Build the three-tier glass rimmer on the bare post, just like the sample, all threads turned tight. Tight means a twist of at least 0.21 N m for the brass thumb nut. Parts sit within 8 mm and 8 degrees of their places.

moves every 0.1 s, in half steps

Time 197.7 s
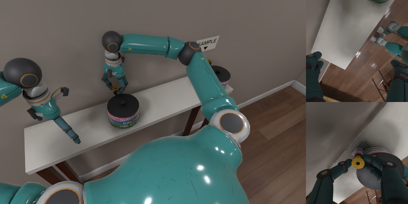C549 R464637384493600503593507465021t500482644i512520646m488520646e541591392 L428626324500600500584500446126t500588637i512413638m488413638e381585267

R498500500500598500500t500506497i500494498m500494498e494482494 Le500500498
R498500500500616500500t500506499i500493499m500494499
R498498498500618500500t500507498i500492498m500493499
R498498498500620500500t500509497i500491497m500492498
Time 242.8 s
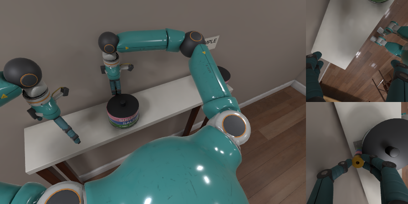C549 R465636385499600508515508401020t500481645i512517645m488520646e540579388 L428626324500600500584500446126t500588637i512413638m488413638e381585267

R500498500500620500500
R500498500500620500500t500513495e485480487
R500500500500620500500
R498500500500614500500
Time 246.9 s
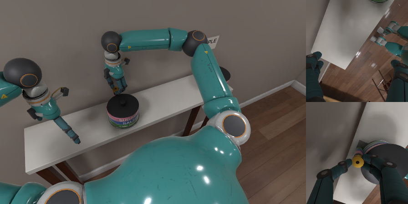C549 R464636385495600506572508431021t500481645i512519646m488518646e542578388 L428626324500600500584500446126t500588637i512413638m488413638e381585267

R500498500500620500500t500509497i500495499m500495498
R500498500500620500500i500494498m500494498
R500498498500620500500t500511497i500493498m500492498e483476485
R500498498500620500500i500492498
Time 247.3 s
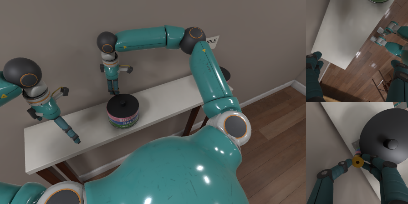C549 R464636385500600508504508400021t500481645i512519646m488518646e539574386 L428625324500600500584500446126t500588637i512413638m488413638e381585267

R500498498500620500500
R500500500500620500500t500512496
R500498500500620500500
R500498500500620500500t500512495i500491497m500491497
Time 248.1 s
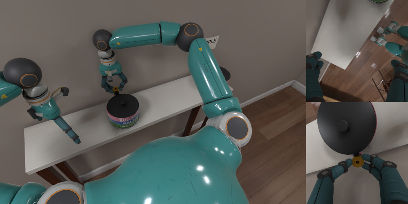C549 R465636385508600501402508481020t500481645i512519646m488518646e534569381 L428625324500600500584500446126t500588637i512413638m488413638e381585267

hold
R498498500500496502500t500510497i500493498m500493498
R498498500500492502500t500503499i500498499m500498499
R498498500500488500500t500499500i500501500m500501500
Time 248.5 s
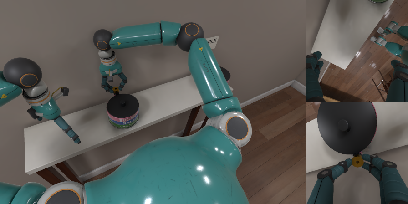C549 R465636385507600501403507478022t500480646i512520646m488518646e535569381 L428625324500600500584500446126t500588637i512413638m488413638e381585267

R500500500500476500500t500498500i500502500m500503500
R500500500500442500500t500497500i500503500m500504500
R500500500502408500500t500497500i500504500m500504500
R500500500502390500500i500502500m500503500
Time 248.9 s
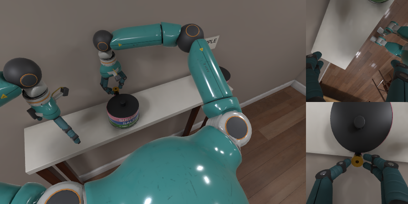C549 R464636384506600505425508434029t500476646i512523646m488522646e535570382 L428626324500600500584500446126t500588637i512413638m488413638e381585267

R502502500500386500500t500498500i500501500m500502500
R502500500500386500500m500502500
R500500498500386500500i500501500
R500500500500386500500e515514511
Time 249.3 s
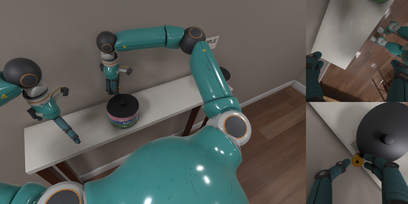C549 R464636384500600507499507400032t500475646i512524646m488524646e539574385 L428626324500600500584500446126t500588637i512413638m488413638e381585267

R502502500500386500500
R502500500502386500500
R502500500502394500500
R500500500500434500500
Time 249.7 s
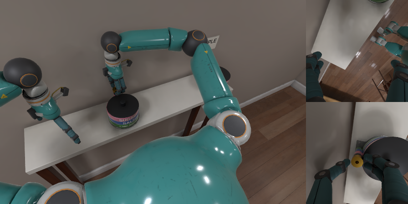C549 R465636384494600506570508429032t500475646i512524646m488524646e542578388 L428626324500600500584500446126t500588637i512413638m488413638e381585267

R500500500500474500500
hold
R500500500
Rt500505499i500497500m500496500
R498500502500504500500t500512499i500489500m500488500
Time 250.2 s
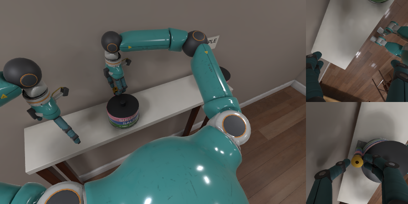C549 R465636384494600506573508432031t500476646i512524646m488524646e543579388 L428626324500600500584500446126t500588637i512413638m488413638e381585267

R498500500500508500500t500511500i500489500
R500500500500512500500t500500499i500501500m500501500
R500502500500522500500t500504497i500500498m500498497e496492496
R500502500498558500500t500510495i500496497m500494496
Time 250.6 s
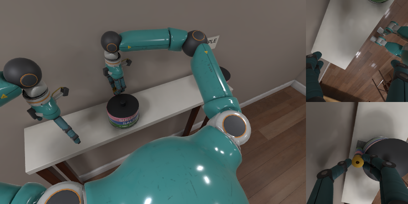C549 R464636385495600506568508427023t500479646i512519647m488520647e542578388 L428626324500600500584500446126t500588637i512413638m488413638e381585267

R500500498498594500500t500509497i500496498m500494498
R500500498500610500500t500509497i500496499m500493498
R500498498500612498500i500496499m500492498e483478485
R500498500500614500500t500509497i500495499
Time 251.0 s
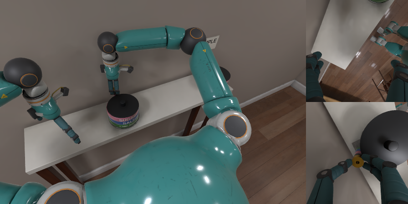C549 R465636385500600508498508400021t500481645i512518645m488520646e539574386 L428626324500600500584500446126t500588637i512413638m488413638e381585267

R498498500500616500500t500510497m500491498
R500498500500614500500i500494498
R500498500500614500500t500511496m500490497
R498500500500614500500i500493498e489482487
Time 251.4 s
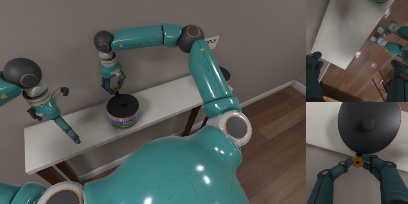C549 R465636385506600505424508435020t500481645i512518645m488520646e536571383 L428626324500600500584500446126t500588637i512413638m488413638e381585267

R498500500500608500500t500512496
R498498500500568500500i500492498m500489497
Rt500513495
R500500502500504500500
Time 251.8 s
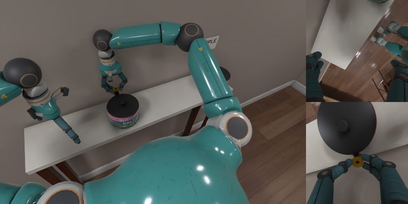C549 R465636384508600501402508481020t500481645i512517646m488519646e535569381 L428626324500600500584500446126t500588637i512413638m488413638e381585267

hold
hold
R500500500500496500500t500510496i500495498m500492497
R500500500500492500500t500503499i500498499m500497499
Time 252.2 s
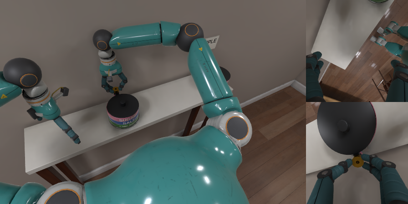C549 R465636384508600501402508481020t500481645i512517646m488519646e535569381 L428626324500600500584500446126t500588637i512413638m488413638e381585267

R498500502500488500500t500499500i500501500m500501500
R500500502498478500500t500498500i500502500m500502500
R500500502496450504500t500497500i500503500m500503500
R500500500494422508500t500497500i500503500m500504500
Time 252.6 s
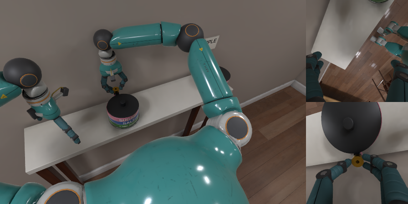C549 R465636385506600501408506461026t500478645i512520646m488521646e536570382 L428626324500600500584500446126t500588637i512413638m488413638e381585267

R500502500494410508500m500503500
R500502500496408508500t500498500i500502500
R500500500498406506500i500502500
R500500500498406502500t500499500
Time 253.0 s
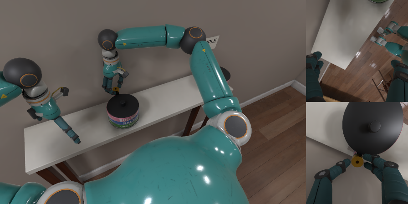C549 R464636385500600500453500412031t500475645i512523646m488524646e539575386 L428626324500600500584500446126t500588637i512413638m488413638e381585267

R500500500500406500500e500510504
R500500500500412500500i500501500
R500498500500444500500
R500500500500480500500
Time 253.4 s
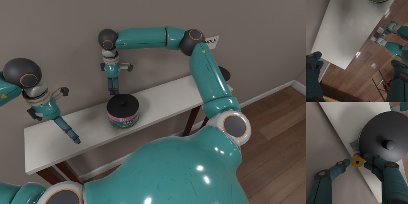C549 R465636385500600500509500400032t500475645i512524646m488524646e539577387 L428626324500600500584500446126t500588637i512413638m488413638e381585267

hold
hold
R500500500500504500500t500508500i500493500m500492500
R500500500500506500500t500512500i500489500m500488500
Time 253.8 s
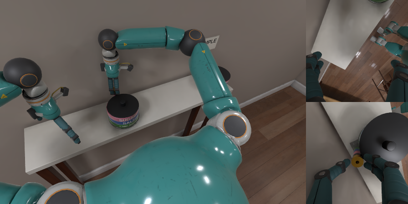C549 R464636385500600500510500401031t500475645i512524646m488524646e539577387 L428626324500600500584500446126t500588637i512413638m488413638e381585267

R500500500500506500500i500489500
R500500500500506500500t500508497i500496499m500495498
R500502500500508500500t500521489i500487494m500486493
R500502500500508500500t500528484i500481491m500480490
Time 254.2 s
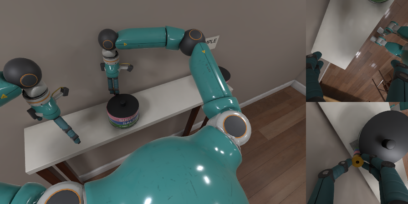C549 R464636385500600500506500400020t500481646i512518647m488518647e539577387 L428626324500600500584500446126t500588637i512413638m488413638e381585267

R500500500500508500500t500522488i500485493m500483493
R500500498500512500500t500525488i500482493m500480492
R500498498500540500500
R502498498500568500500
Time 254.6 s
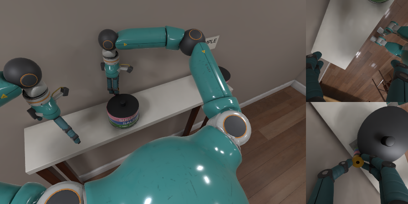C549 R464636385500600500496500400018t500482645i512517646m488517646e539576386 L428626324500600500584500446126t500588637i512413638m488413638e381585267

R502498498500584500500t500528486i500479492m500478491
R500498498500580500500t500525488i500482493m500481492
R500498498500552500500t500526487i500481492m500479492
Rt500526488m500480492
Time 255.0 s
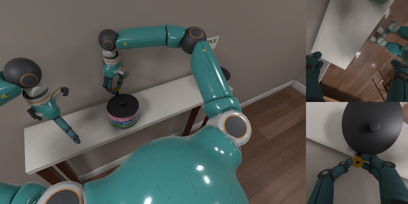C549 R465636385500600500441500419018t500482645i512517646m488517646e540574386 L428626324500600500584500446126t500588637i512413638m488413638e381585267

Rt500528486i500479491m500478491
Rt500531483i500477490m500476489
R500498500500508500500t500534481i500474489m500473488
R500498500500544500500
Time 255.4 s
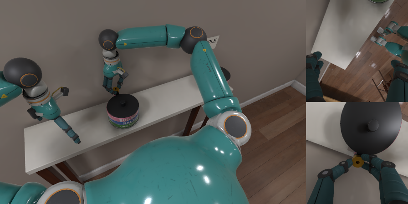C549 R465636385500600500439500421017t500482645i512517646m488517646e540574386 L428626324500600500584500446126t500588637i512413638m488413638e381585267

R500498498500576500500t500531483i500476490m500475489e497480490
R500500498500560500500t500526487i500480492m500480492
Rt500524488i500482492m500481492
Rt500526487i500481492m500480492
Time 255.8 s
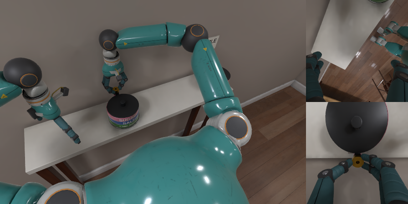C549 R465636385499600500414499449018t500482645i512517646m488517646e540571384 L428626324500600500584500446126t500588637i512413638m488413638e381585267

R500498500500500498500t500529485i500478490m500477490
Rt500525488i500482492m500481492
hold
hold
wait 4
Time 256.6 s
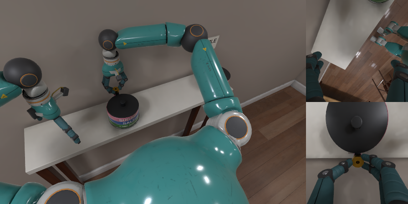C549 R465636385500600500414500449018t500482645i512517646m488517646e539571384 L428626324500600500584500446126t500588637i512413638m488413638e381585267

R500498498500514500500
R500498498500526500500
R500498498500532500500
R500498498500532500500
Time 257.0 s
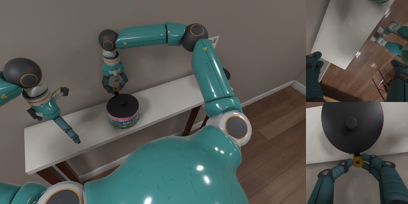C549 R465636385500600500408500460018t500482645i512517646m488517646e540571384 L428626324500600500584500446126t500588637i512413638m488413638e381585267

R500498498500532500500
R500498496500530500500e493468480
R500498498500528500500e488440461
Rt500527487i500480492m500479491
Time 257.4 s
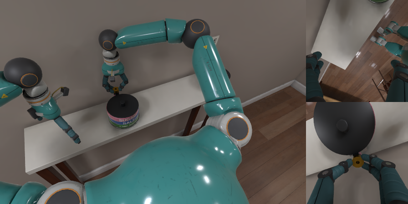C549 R465636384500600500402500482018t500482645i512517646m488517646e539564380 L428626324500600500584500446126t500588637i512413638m488413638e381585267

R500498500500506500500t500530484i500477490m500476489
Rt500533481i500475488m500474487
Ri500474488
R498498498500504500500t500533481m500473488e493480484
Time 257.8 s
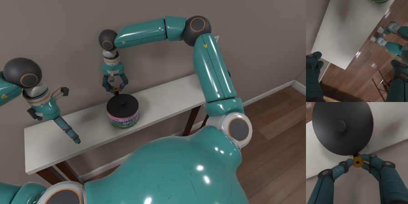C549 R465636384500600500401500487017t500483645i512517646m488517646e538562379 L428626324500600500584500446126t500588637i512413638m488413638e381585267

R498498496500520500500e477446451
R498498496500536500500e464426422
R498498496500544500500e456432414
R498498498500534500500e465456436
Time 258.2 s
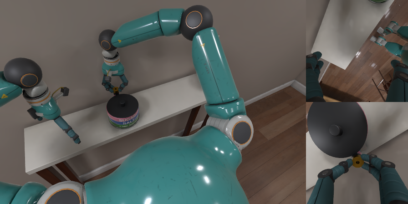C549 R465636384500600500400500509017t500482645i512517646m488517646e532550365 L428626324500600500584500446126t500588637i512413638m488413638e381585267

R498498500500516500500
hold
hold
Rt500532482i500476489m500475488
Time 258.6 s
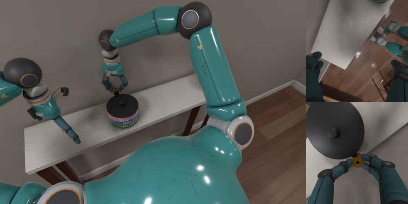C549 R465636384500600500401500516017t500482645i512517646m488517646e530548362 L428626324500600500584500446126t500588637i512413638m488413638e381585267

R498498498500498500500t500516493i500488495m500487495
R498498498500494500500t500499500i500500501m500500501
R500498498500488500500t500499500i500502500m500501500
R500498498500478500500t500498500i500503500m500503500e509510516
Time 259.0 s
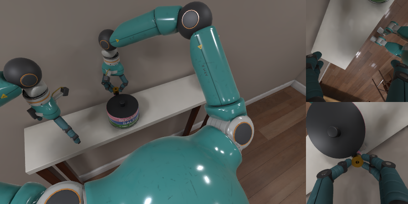C549 R465636384500600500400500509022t500479646i512519646m488519647e530548362 L428626324500600500584500446126t500588637i512413638m488413638e381585267

R500500498500452500500t500498499i500503499m500504499e522526541
R500500500500426500500t500496500i500504500m500505500e529540557
R500500504500414500500t500496500i500504501m500505500e527540551
R500502504500410500500t500496500m500503500
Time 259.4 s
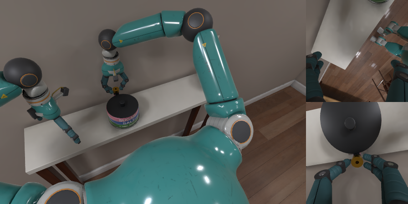C549 R465636384500600500410500456031t500475645i512523647m488524647e535555371 L428626324500600500584500446126t500588637i512413638m488413638e381585267

R500500502500410500500t500498500i500502500
R500500500500416500500
R500500500500448500500t500501500i500501500
R500500500500482500500
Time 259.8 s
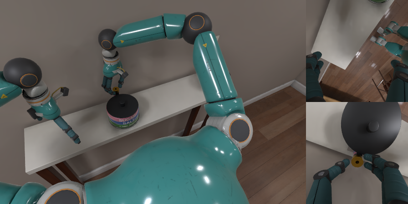C549 R465636385500600500441500420033t500474645i512524646m488524646e537559376 L428626324500600500584500446126t500588637i512413638m488413638e381585267

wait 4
R500502500
hold
hold
hold
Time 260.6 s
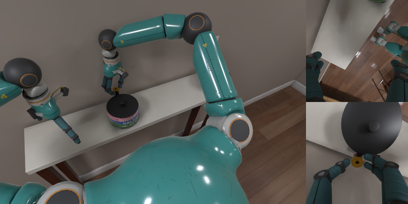C549 R465636385500600499441500420033t500475645i512524647m488525646e537559376 L428626324500600500584500446126t500588637i512413638m488413638e381585267

R500500500502502500500t500508500i500491500m500492500
R500500500502506500500t500511500i500488500m500488500
R500500500500506500500t500508500i500492500m500492500
R500502500500506500500t500508497i500495498m500495498
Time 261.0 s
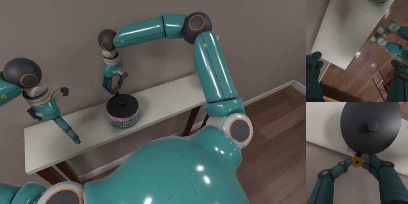C549 R465636385500600500438500422022t500479646i512518648m488519647e537559375 L428626324500600500584500446126t500588637i512413638m488413638e381585267

R500502500500508500500t500521489i500486493m500486493
R500502500500508500500t500532481i500477488m500476488
R500500500500506500500i500477488
R498498500500514500500t500532482i500475488m500473488
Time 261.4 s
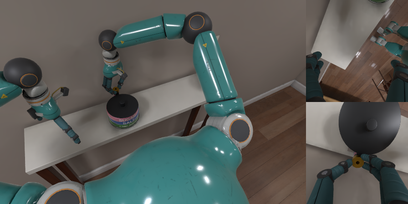C549 R465637385500600500434500425018t500482644i512516646m488518646e537558375 L428626324500600500584500446126t500588637i512413638m488413638e381585267

R498498500500552500500
R500498498500584500500
R498498500500564500500
R498498500500526500500
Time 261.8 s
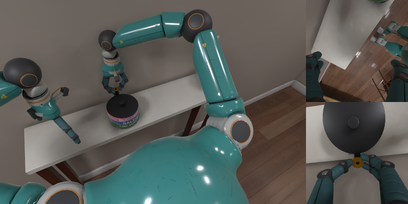C549 R465637384500600500408500460017t500482644i512515646m488518646e536556373 L428625324500600500584500446126t500588637i512413638m488413638e381585267

hold
hold
R498498500500546500500
R498498500500582500500
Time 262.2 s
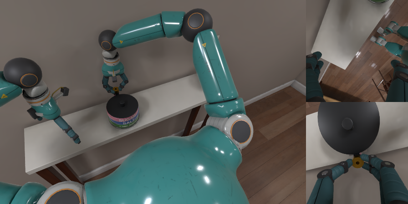C549 R465637384500600500402500481017t500482644i512515645m488518646e535555372 L428626324500600500584500446126t500588637i512413638m488413638e381585267

R498498500500564500500
hold
R498498504500506500500i500478490
hold
Rt500525488i500483493m500479491
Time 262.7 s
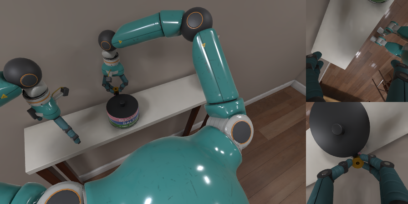C549 R465637384501600500400501499017t500482644i512515646m488518646e534554370 L428625324500600500584500446126t500588637i512413638m488413638e381585267

Rt500509497i500494498m500492498
R500496504t500499500i500501500m500501500
R500494504t500498500i500502500m500502500
Rt500498500i500503500m500503500
R500494502t500497500i500503500m500504500
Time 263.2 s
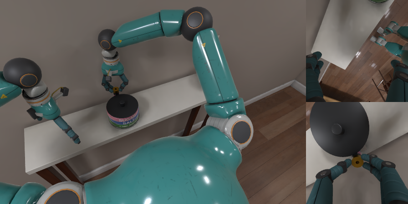C549 R465636384500600500400500499023t500479645i512518646m488521646e534553370 L428626324500600500584500446126t500588637i512413638m488413638e381585267

R502490500t500493500i500509500m500506500
R510472491i500510500
R521454477t500496500i500507500e527466479
R545450448i500502500e544442458
